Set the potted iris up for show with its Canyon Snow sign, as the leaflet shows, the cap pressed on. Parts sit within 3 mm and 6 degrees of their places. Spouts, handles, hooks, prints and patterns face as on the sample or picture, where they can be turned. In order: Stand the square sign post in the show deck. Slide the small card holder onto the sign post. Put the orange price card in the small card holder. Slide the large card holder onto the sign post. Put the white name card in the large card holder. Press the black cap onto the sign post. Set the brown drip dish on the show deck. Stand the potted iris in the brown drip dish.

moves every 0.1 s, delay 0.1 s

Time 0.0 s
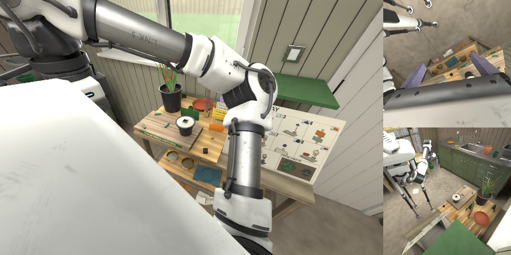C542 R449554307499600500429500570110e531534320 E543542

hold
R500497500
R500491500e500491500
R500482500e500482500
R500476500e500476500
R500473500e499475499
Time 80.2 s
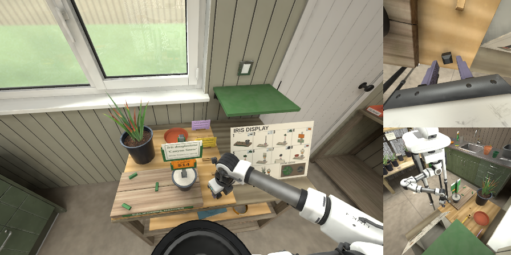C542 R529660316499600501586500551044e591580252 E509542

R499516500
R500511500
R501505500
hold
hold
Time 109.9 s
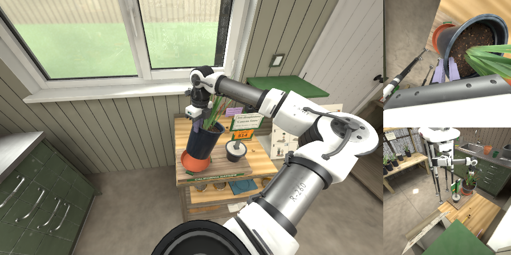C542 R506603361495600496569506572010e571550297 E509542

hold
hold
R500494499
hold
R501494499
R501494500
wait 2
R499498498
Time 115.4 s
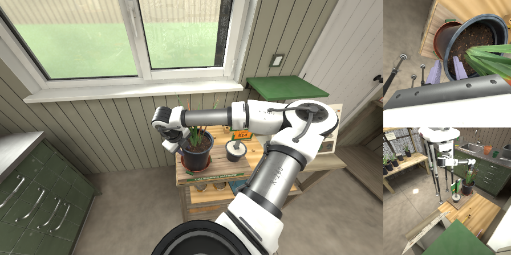C542 R492622348525595520565468569030e562549308 E509542

R499494500505504498500
R498489499506505498500e494497503
R497484498506505498500e497503504
R496481497505504498500e497502504
R492482493e493498505
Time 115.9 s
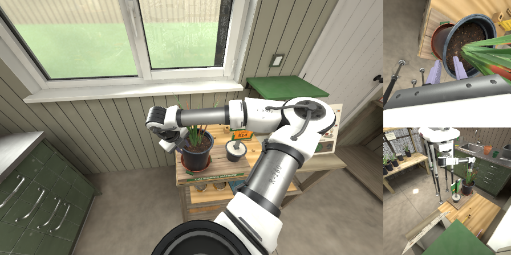C542 R491617347530592527569460560030e560548309 E509542

R487484489e490493505
R480488483
R473492477
R470495474
R472497475
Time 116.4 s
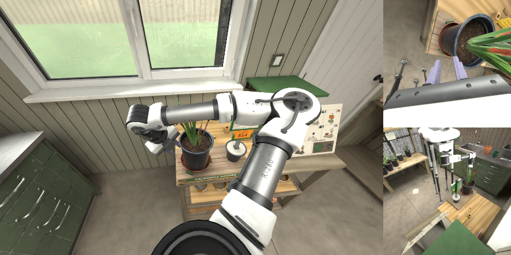C542 R479610338531591528569459559030e551544315 E509542

R478497481
R485498488
R492499493
hold
hold
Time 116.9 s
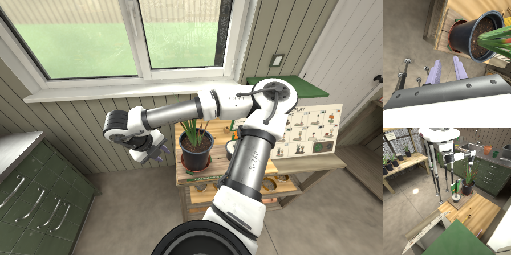C542 R472609331531591528569459559030e544542318 E509542

hold
hold
hold
R499501501
hold
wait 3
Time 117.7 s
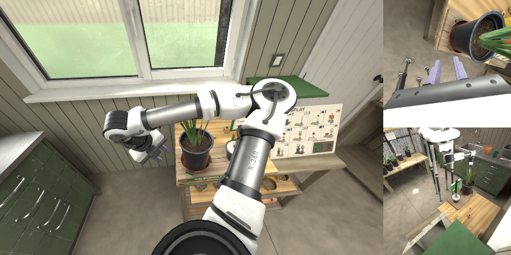C542 R472609332531591527569459559030e544542319 E509542

hold
hold
hold
hold
hold
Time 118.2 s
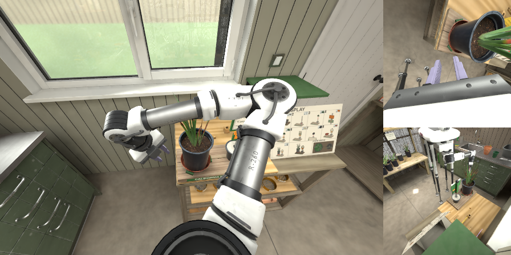C542 R472609332531591527569459559030e544542319 E509542

done
